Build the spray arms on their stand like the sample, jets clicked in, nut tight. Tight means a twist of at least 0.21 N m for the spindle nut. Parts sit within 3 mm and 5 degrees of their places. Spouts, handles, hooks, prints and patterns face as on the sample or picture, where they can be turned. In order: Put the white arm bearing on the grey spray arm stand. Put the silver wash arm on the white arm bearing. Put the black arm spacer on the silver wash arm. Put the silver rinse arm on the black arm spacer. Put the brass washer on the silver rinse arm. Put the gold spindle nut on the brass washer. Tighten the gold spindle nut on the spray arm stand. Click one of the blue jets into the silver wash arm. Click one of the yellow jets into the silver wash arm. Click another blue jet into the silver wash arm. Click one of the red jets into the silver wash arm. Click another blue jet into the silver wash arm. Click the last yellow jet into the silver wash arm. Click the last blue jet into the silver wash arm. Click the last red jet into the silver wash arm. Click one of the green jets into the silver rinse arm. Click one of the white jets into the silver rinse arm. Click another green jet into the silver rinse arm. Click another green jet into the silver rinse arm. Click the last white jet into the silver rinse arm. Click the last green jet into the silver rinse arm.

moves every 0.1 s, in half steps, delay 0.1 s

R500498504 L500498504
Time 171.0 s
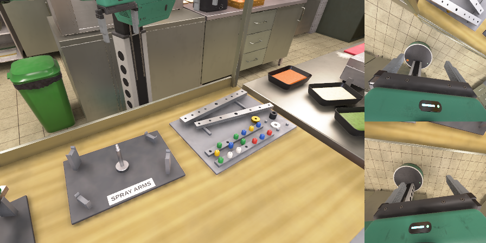C541 R448566437499600500433500426110e357527440 L522554488500600500433500426110e575510565

L497498516
L491498537
L484496561
L478496580
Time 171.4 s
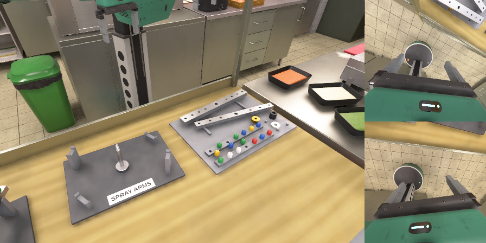C541 R448567437499600501433500426110e357527440 L521554495500600500433500426110e577510569

L475496592
L475496596498500500500
L476496588e518490546
R500498502 L479496578e511488537
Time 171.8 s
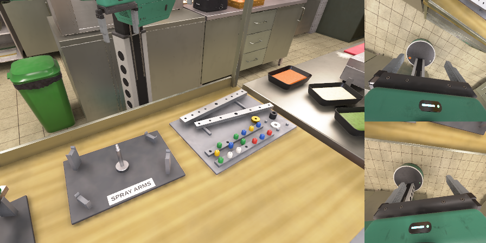C541 R448566437500600501433500426110e357527440 L515553514500600499433499426110e582508579

L482496561
L488498543
L494498526
L497498512
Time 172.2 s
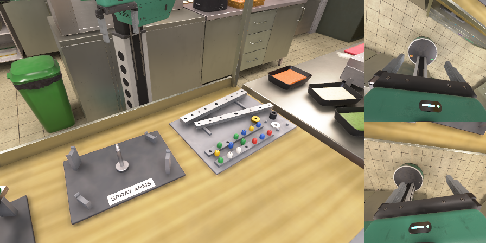C541 R448566437500600501433500426110e357527440 L513553524500600499433499425110e583507584

hold
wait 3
L499498506
L499498508
hold
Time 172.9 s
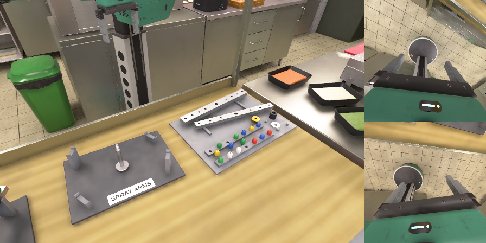C541 R448566437499600501433500426110e357527440 L513553524500600499433500426110e584507585

hold
hold
B504498503
B515493509
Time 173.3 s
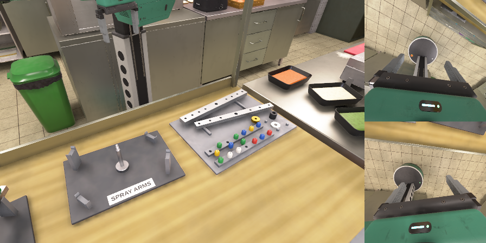C541 R449566437500600500433500425110e358527439 L513553525500600499433500425110e584507584

B528487518
B539482525
B545479529
B545479529
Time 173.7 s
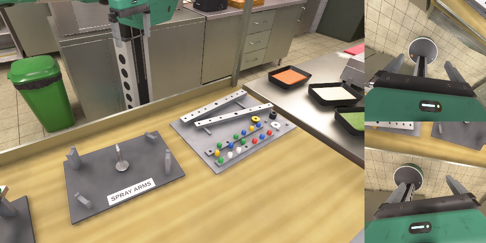C541 R466567421499600501439500421110e375527418 L524553513500600499439500421110e590507579

B540481526
B531486520
B518492511
hold
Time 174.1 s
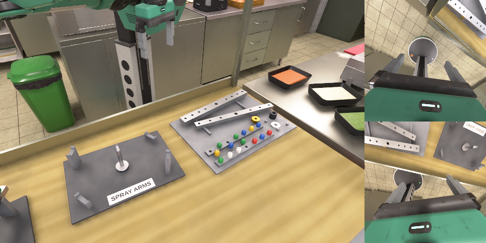C541 R482567409499600501444500417110e391527400 L535553504500600500444500417110e596507574

hold
hold
hold
hold
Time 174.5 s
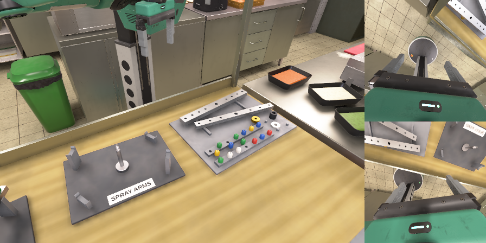C541 R481566411500600500444500417110e391527400 L533553506500600499444500417110e596507574

hold
hold
hold
hold
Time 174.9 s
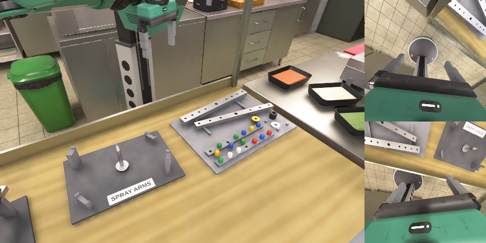C541 R482566410499600500444500417110e391527400 L534553505500600499444500417110e596507574

hold
hold
R506498497500504500500
R517496490500510502500
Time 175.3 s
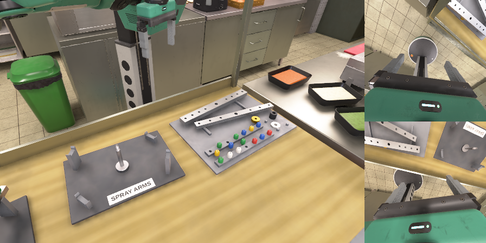C541 R482567409499600501443500418110e392527400 L534553505500600499444500417110e596507574

R532494481498516502500
R547494472498522502500
R561496468498528502500
R578500463496532502500e578472479
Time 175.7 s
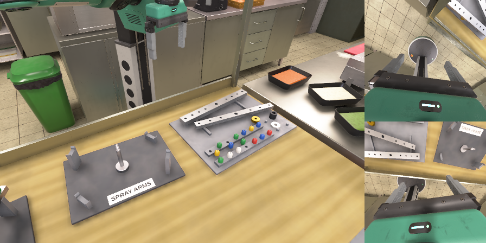C541 R492566403498600500430498429110e401520397 L534553505500600499444500417110e596507574

R590506462496536502500
R604514463496538500500
R613518468494540497500
R621528477496540498500e621494491
